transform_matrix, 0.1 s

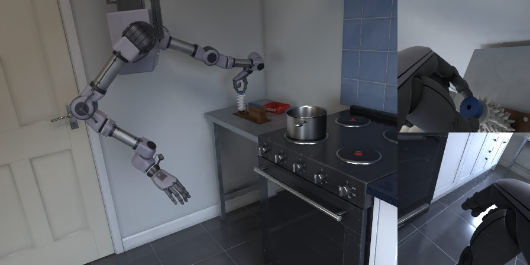R 117 -285 757, 31 9 -95, 66 -74 15, 96, tips 15 -12 123, 26 105 124, 5 106 125, -16 106 122, -40 102 103. L 518 503 1005, 0 0 -100, 94 -35 0, 13, tips 15 -26 124, 22 -64 126, 5 -44 70, -11 -40 62, -27 -38 57. Camera 246 -1554 1476, -1 94 -33, 99 -3 -10
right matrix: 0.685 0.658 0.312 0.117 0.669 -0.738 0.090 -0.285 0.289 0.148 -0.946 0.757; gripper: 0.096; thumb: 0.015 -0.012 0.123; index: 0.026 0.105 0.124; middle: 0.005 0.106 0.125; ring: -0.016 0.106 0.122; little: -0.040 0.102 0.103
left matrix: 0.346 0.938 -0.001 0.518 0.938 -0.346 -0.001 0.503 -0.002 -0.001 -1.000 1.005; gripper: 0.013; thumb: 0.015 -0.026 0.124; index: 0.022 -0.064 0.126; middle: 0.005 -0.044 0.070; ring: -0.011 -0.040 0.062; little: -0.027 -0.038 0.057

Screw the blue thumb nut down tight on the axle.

right matrix: 0.686 0.658 0.312 0.116 0.668 -0.739 0.089 -0.285 0.289 0.148 -0.946 0.757
left matrix: 0.542 0.840 -0.001 0.517 0.840 -0.542 -0.001 0.503 -0.001 -0.001 -1.000 1.005; gripper: 0.000; thumb: 0.015 -0.034 0.123; index: 0.021 -0.055 0.123; middle: 0.005 -0.044 0.068; ring: -0.011 -0.040 0.060; little: -0.027 -0.038 0.055
